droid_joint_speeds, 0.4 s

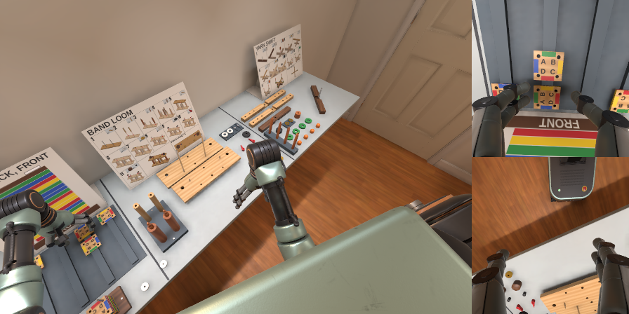R joints -1 -6 116 -6 -115 -93, 393 -216 135, 0 0 -100, 0 100 0, 126, tips 0 -75 146, 12 74 147, -12 74 147. L joints 23 20 65 18 -90 -76, 530 398 54, -1 -1 -100, -38 92 0, 63, tips 0 41 146, 12 -39 147, -12 -40 146. Torso joints 887. Base. Camera 122 -27 787, 56 -23 -80, -38 -92 0

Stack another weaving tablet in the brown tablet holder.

[-0.01, 0.00, 0.01, 0.00, 0.00, 0.00, 0.00, 0.000, 0.000, 0.000, 0.000, 0.000, 0.000, 0.000, 0.000, 0.000, 0.24, -0.04, -0.38, -0.07, 0.14, -0.09, 0.49, 0.000, 0.000, 0.000, 0.000, 0.000, 0.000, 0.000, 0.000, 0.000, 0.000, 0.000, 0.000, 0.000]
